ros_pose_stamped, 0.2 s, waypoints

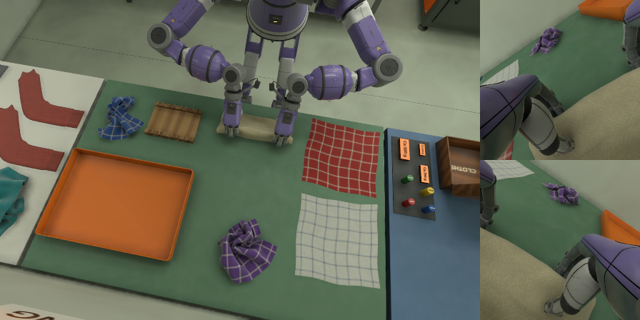R 484 -75 29, 1 7 -100, 100 0 1, 36, tips 16 12 125, 21 63 124, 4 64 125, -12 62 122. L 484 85 28, 2 -7 -100, -100 1 -2, 33, tips 16 -16 124, 20 -63 124, 4 -66 124, -12 -63 122. Base. Camera 992 16 971, -37 -5 -93, -18 98 2
right_pose: {position: {x: 0.4837, y: -0.0753, z: 0.0287}, orientation: {x: -0.707, y: -0.707, z: -0.028, w: 0.021}}
right_gripper: {position: 0.0363}
right_thumb: {thumb_x: 0.0155, thumb_y: 0.0123, thumb_z: 0.1251}
right_index: {index_x: 0.0209, index_y: 0.0632, index_z: 0.1244}
right_middle: {middle_x: 0.0044, middle_y: 0.0640, middle_z: 0.1247}
right_ring: {ring_x: -0.0122, ring_y: 0.0624, ring_z: 0.1217}
left_pose: {position: {x: 0.4842, y: 0.0846, z: 0.0282}, orientation: {x: 0.705, y: -0.709, z: 0.030, w: 0.019}}
left_gripper: {position: 0.0332}
left_thumb: {thumb_x: 0.0157, thumb_y: -0.0160, thumb_z: 0.1241}
left_index: {index_x: 0.0204, index_y: -0.0625, index_z: 0.1240}
left_middle: {middle_x: 0.0037, middle_y: -0.0660, middle_z: 0.1241}
left_ring: {ring_x: -0.0124, ring_y: -0.0627, ring_z: 0.1219}
base: {forward: 0.0000, left: 0.0000, turn_left: 0.000}

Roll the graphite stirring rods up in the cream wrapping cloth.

right_pose: {position: {x: 0.4837, y: -0.0753, z: 0.0357}, orientation: {x: -0.706, y: -0.707, z: -0.028, w: 0.021}}
right_gripper: {position: 0.0210}
right_thumb: {thumb_x: 0.0155, thumb_y: 0.0213, thumb_z: 0.1231}
right_index: {index_x: 0.0209, index_y: 0.0552, index_z: 0.1234}
right_middle: {middle_x: 0.0044, middle_y: 0.0560, middle_z: 0.1237}
right_ring: {ring_x: -0.0122, ring_y: 0.0544, ring_z: 0.1217}
left_pose: {position: {x: 0.4842, y: 0.0846, z: 0.0352}, orientation: {x: 0.705, y: -0.709, z: 0.031, w: 0.018}}
left_gripper: {position: 0.0217}
left_thumb: {thumb_x: 0.0157, thumb_y: -0.0230, thumb_z: 0.1231}
left_index: {index_x: 0.0204, index_y: -0.0565, index_z: 0.1240}
left_middle: {middle_x: 0.0037, middle_y: -0.0600, middle_z: 0.1241}
left_ring: {ring_x: -0.0124, ring_y: -0.0567, ring_z: 0.1219}
